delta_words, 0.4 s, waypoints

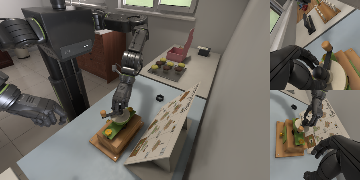R -238 319 241, -1 100 1, 97 0 25, 38, tips 12 14 104, 20 65 105, 6 64 105, -9 34 55, -18 33 50. L -49 395 379, 2 100 1, 36 -2 93, 35, tips 13 -15 104, 20 -64 106, 5 -62 105, -8 -33 51, -18 -33 45. Base. Camera 591, 2 62 79, 100 -4 0

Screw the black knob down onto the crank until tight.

R left 1 near 1 close 1t500500500i500500500m500500500r500500500l500500500 L left 2 up 1 tipnear 1 ccw 18 tipleft 1 close 1t500500500i500499500m500500500r500500504l500500503 B500500500
